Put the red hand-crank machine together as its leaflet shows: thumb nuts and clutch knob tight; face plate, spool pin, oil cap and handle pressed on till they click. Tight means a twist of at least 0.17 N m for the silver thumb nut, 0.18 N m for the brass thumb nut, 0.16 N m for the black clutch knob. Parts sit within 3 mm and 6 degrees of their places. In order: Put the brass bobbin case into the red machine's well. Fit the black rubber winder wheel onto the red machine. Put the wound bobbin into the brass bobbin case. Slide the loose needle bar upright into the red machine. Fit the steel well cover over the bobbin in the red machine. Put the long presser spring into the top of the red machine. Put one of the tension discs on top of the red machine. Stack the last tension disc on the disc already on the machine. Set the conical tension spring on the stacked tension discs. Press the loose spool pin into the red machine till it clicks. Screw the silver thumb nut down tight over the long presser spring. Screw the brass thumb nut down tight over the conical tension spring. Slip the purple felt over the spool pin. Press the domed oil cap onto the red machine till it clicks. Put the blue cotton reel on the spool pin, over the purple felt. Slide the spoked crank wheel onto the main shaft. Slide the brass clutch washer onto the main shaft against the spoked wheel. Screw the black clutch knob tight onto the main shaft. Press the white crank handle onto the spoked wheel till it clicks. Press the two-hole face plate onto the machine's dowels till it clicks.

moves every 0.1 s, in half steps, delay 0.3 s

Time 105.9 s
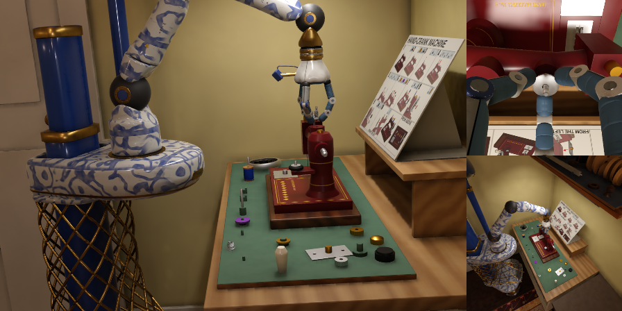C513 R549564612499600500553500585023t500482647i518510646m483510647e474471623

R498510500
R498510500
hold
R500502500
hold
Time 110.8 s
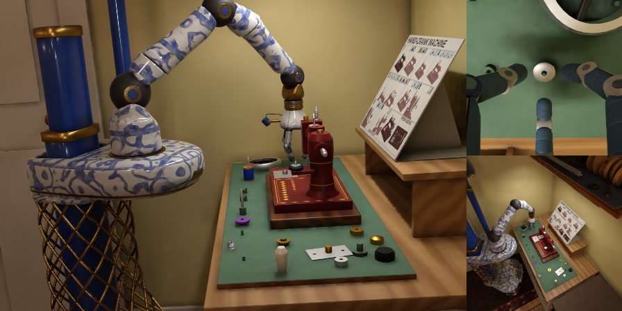C513 R543606685499600500553500585040t500472647i524514646m476514647e491489655

R502534500
R500520498
hold
hold
hold
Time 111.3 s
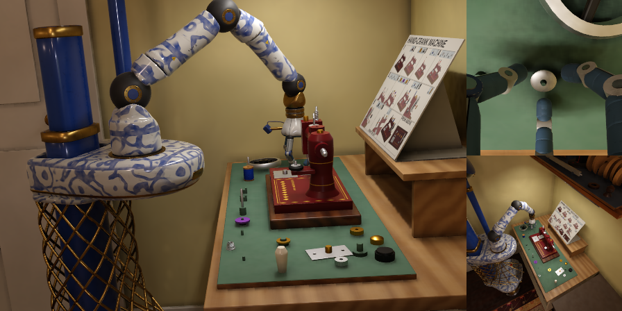C513 R544613686499600500553501585040t500472647i524514646m476514647e494494656

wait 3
Rt500505500i496498500m504497500
hold
Rt500506500i496498500m505497500
Rt500506500i496498500m505498500
Rt500505500i496498500m505498500
Rt500506500i496498500m505498500
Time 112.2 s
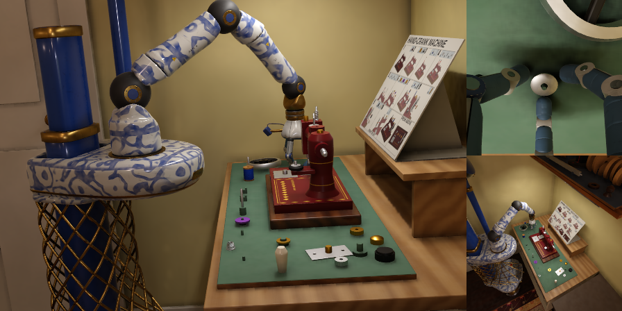C513 R544614685499600500553500585034t500476647i522513646m478512647e494494656

Rt500501500i500499500m501499500
Rt500504498i496497498m505497497
Rt500507496i491495496m509494495
Rt500509496i490495495m510494495
hold
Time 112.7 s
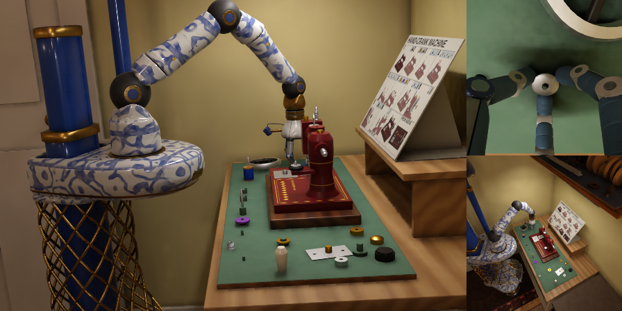C513 R544614685499600500553500585025t500481648i519511647m482510648e494494656

hold
hold
hold
hold
hold
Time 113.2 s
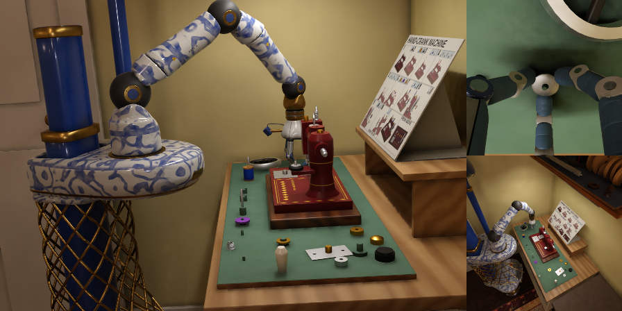C513 R544614685499600500553500585023t500482647i518510646m483510646e494494656

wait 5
R498482498
R497462492
R490442473e472456486
R485430452e462444473
R482420440e456440460
R481416434498500500500e453442454
R482418432
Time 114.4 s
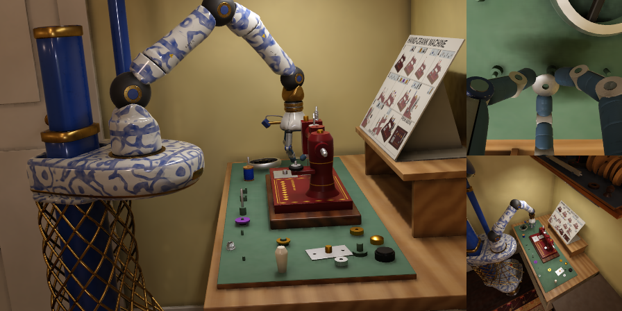C513 R543605682500600500553500585023t500482647i518510646m483510646e491489654

R484418431
R486418429
R490418427
R494422424
R497422424
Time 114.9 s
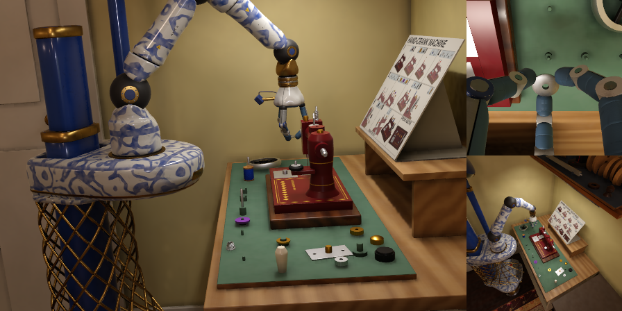C513 R538583664501600500553500585023t500482647i518511646m483510646e477473643

R503426421
R509430418
R520438414
R528444413
R536452410
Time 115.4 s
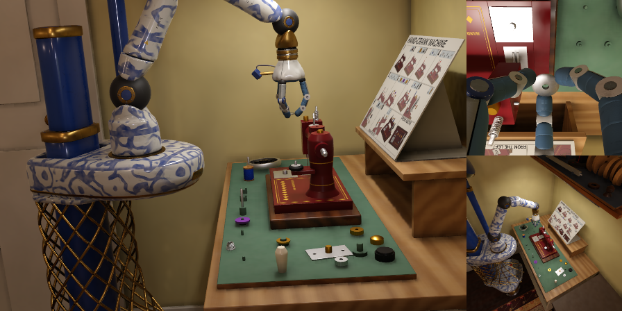C513 R537563644500600500553500585023t500482647i518511646m483510646e465465634

R540460410
R541484416
R536508428
R520530457
R506542485
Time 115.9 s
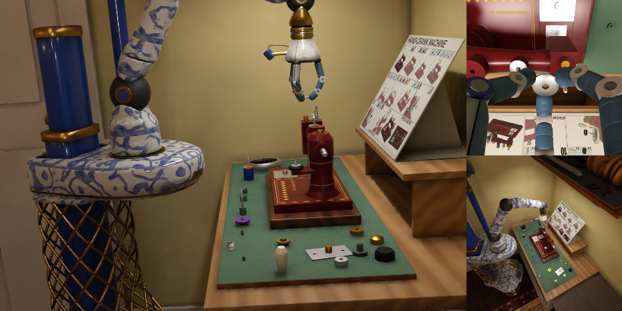C513 R546550621499600500553500585023t500482647i518510646m483510646e466466627

R500530498
R500512500
hold
hold
hold
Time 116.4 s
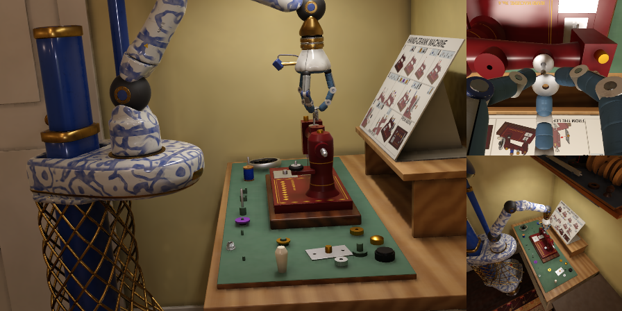C513 R549557613499600500553501585023t500482647i518510646m483510646e472470623

R498504498
R496508499
R495510497
R498510498
R500510498
R500512500
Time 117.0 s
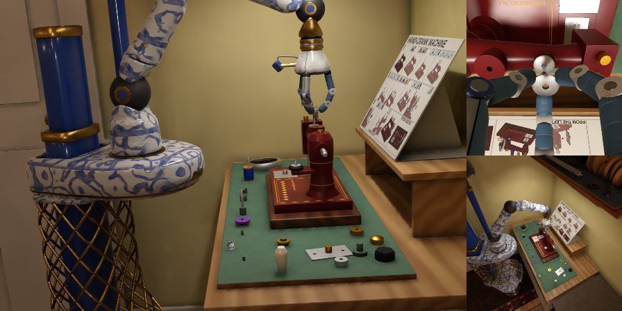C513 R549558613500600499553501585023t500482647i518510646m483510646e472470623

R500512500
R500510500
R500510500
R500512500m510496495
R500512500
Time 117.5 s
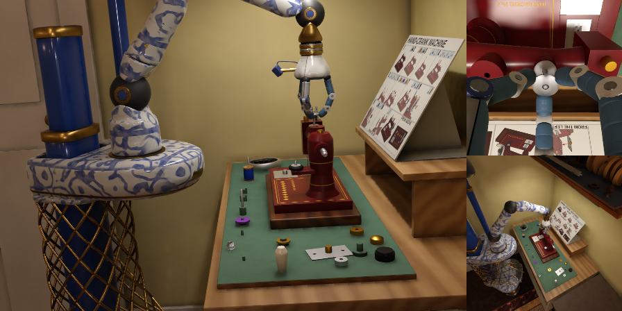C513 R549561613500600499553501585023t500482647i518510646m483510646e473470623

R498510500
R498510500
R500510498
R500512500
R500510500
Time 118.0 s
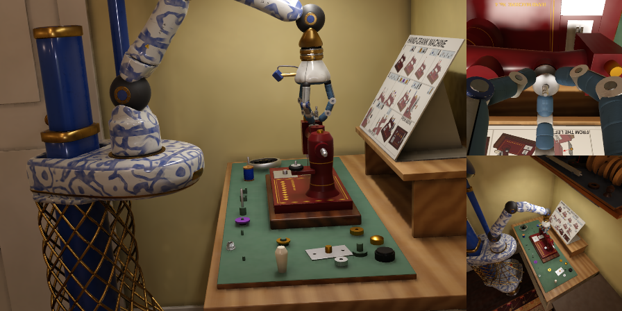C513 R549564613499600499553501585023t500482647i518511646m484511646e474471622

R500506500
hold
Rt500507497i490496496m509494496
hold
hold
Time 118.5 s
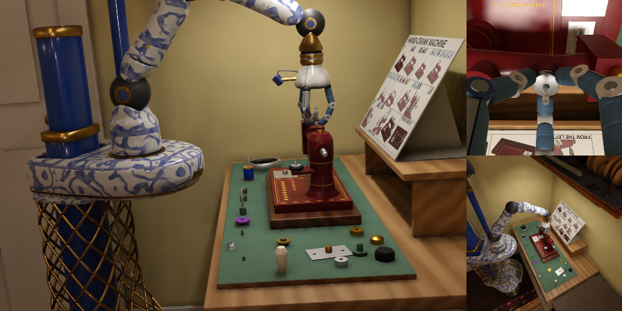C513 R549567613500600499553501585023t500482646i518511646m484511646e475472622

hold
hold
Rt500506498i492496497m508496497
Rt500502499i497498499m503498499
Rt500499500i501500500m499500500
Rt500499500i501501500m499500500
